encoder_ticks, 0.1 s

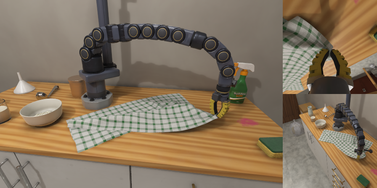R joints -31 28 1 4 0 25 -57, 513 295 981, 3 2 -100, 100 -7 3, 4. Camera 713 -247 1297, -71 55 -43, 61 79 0
1694,2368,2058,2099,2046,2335,1401,4

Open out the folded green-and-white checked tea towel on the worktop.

1712,2364,2056,2107,2048,2294,1362,6
